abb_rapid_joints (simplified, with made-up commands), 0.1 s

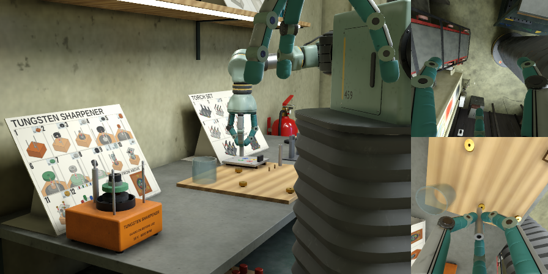R joints 88 114 -95 119 -124 101 24, 196 -568 148, 0 0 -100, -65 76 0, 9, tips 0 -13 146, 11 6 146, -11 6 146. L joints -11 124 28 117 -87 105 -85, 345 357 387, 0 0 -100, 0 -100 0, 142, tips 0 82 147, 71 -41 147, -71 -41 147. Torso joints 449. Base. Camera 537 852 397, -16 -97 -16, -99 16 0
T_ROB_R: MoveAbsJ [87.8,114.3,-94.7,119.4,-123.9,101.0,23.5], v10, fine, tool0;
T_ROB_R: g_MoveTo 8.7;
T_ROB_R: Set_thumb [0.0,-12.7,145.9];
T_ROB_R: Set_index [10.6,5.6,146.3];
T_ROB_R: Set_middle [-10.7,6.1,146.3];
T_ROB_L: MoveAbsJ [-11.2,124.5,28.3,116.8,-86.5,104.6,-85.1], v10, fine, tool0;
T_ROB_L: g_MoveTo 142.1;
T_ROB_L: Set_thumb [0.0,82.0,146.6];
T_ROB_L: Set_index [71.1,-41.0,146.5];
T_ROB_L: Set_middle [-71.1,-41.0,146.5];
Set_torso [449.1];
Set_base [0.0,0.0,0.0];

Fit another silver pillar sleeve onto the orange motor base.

T_ROB_R: MoveAbsJ [88.6,105.7,-92.1,125.0,-124.8,105.1,35.7], v400, fine, tool0;
T_ROB_R: g_MoveTo 0.0;
T_ROB_R: Set_thumb [0.0,-6.2,142.6];
T_ROB_R: Set_index [1.8,1.6,141.5];
T_ROB_R: Set_middle [-1.3,0.6,140.9];
T_ROB_L: MoveAbsJ [-11.2,124.4,28.3,116.8,-86.6,104.5,-85.1], v10, fine, tool0;
